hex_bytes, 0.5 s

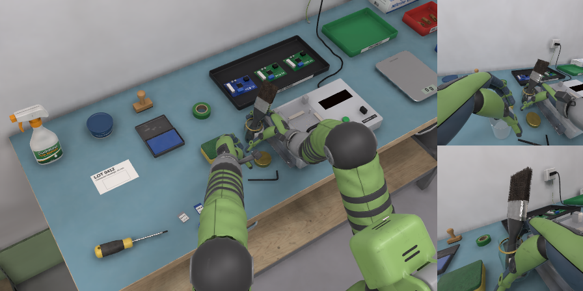R 130 1210 984, -72 66 22, 8 -22 97, 97, tips 15 -15 143, 23 97 143, 6 98 144. L 98 1107 817, 44 82 38, 48 14 -87, 45, tips 15 -11 146, 23 -71 144, 6 -71 144. Camera 1248, 2 79 61, 100 -3 0

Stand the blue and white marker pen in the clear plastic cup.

8008008008008008003B980084182C7FB7C58058017D57FA690A777DC6D740E9CF9CD800800800800800800800800800
